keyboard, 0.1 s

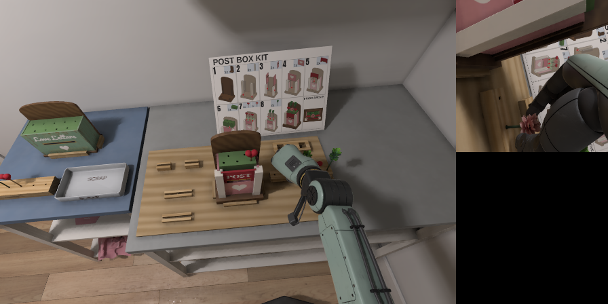R 166 630 375, 31 85 42, -63 -15 76, 12, tips 20 34 148, 21 77 150, 8 52 81, -13 49 72. Base. Camera 1506, -4 82 58, 100 5 0

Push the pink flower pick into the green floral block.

> r6 w1 x12
